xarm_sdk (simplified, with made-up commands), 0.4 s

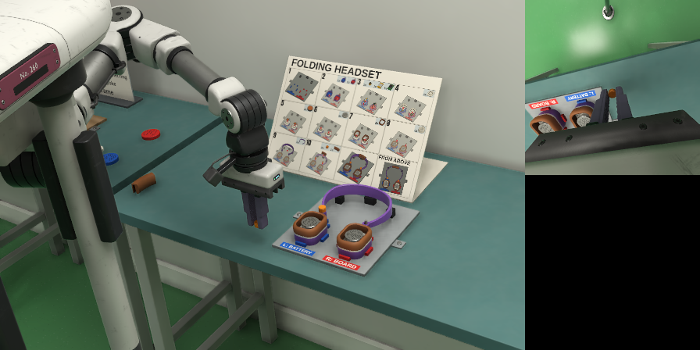R 407 -311 793, 0 0 -100, 34 94 0, 14. Base. Camera -683 -715 1546, 82 29 -49, 27 -96 -10
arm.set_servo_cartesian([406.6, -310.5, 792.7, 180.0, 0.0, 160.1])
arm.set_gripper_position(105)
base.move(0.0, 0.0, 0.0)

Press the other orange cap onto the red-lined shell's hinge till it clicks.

arm.set_servo_cartesian([427.2, -403.0, 817.6, 180.0, 0.3, 160.9])
arm.set_gripper_position(0)
base.move(0.0, -0.1, 0.0)
